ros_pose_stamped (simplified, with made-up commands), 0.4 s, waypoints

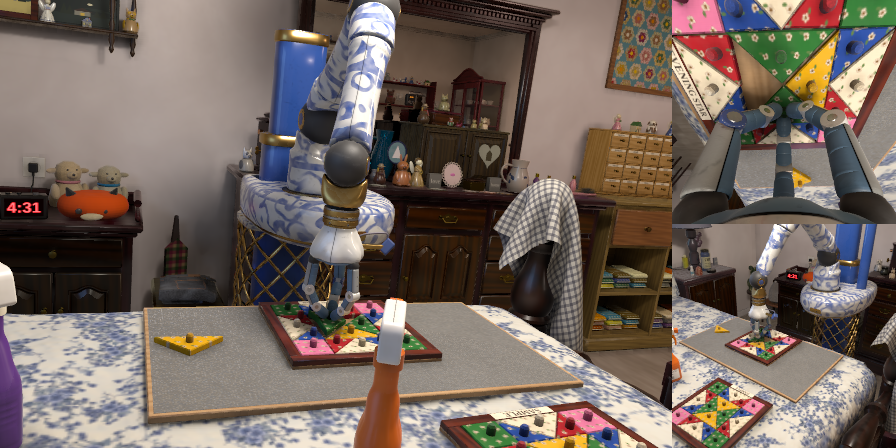R 483 -102 53, 1 -1 -100, 83 -55 1, 6, tips 0 -11 146, 10 6 145, -9 5 146. Base. Camera 1337 -452 388, -91 37 -20, 35 93 10
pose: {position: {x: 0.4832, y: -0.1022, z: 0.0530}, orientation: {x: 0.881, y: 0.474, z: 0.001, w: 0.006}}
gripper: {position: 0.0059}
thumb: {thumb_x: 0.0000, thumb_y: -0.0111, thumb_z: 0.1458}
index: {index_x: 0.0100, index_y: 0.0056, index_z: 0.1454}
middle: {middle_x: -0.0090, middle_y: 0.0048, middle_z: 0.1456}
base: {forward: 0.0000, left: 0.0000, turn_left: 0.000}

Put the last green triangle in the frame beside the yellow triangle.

pose: {position: {x: 0.4827, y: -0.1047, z: 0.0444}, orientation: {x: 0.881, y: 0.473, z: 0.002, w: 0.006}}
gripper: {position: 0.0000}
thumb: {thumb_x: 0.0000, thumb_y: -0.0056, thumb_z: 0.1431}
index: {index_x: 0.0035, index_y: 0.0019, index_z: 0.1420}
middle: {middle_x: -0.0029, middle_y: 0.0002, middle_z: 0.1417}
base: {forward: 0.0000, left: -0.0001, turn_left: 0.000}
